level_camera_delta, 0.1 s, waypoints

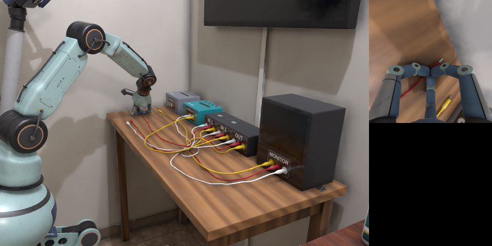R -225 431 1458, -24 83 50, 61 -28 75, 4, tips 0 -11 133, 9 5 131, -8 5 133. Base. Camera 436, 0 31 95, 100 -1 0

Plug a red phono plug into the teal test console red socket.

R500504501500500500496t500505497i494497497m507495494 B500500500
